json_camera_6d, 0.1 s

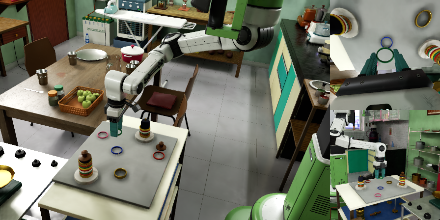R -202 83 1186, -9 85 52, -18 50 -85, 48. Base. Camera 817, 8 -85 -52
{"arm": {"position": [-0.202, 0.083, 1.186], "rotation": [0.980, 0.170, -0.106, -0.178, 0.496, -0.850], "gripper": 0.048}, "base": [0.000, 0.000, 0.000]}

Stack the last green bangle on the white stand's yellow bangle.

{"arm": {"position": [-0.160, 0.056, 1.213], "rotation": [0.980, 0.164, -0.110, -0.179, 0.499, -0.848], "gripper": 0.044}, "base": [0.000, 0.000, 0.000]}
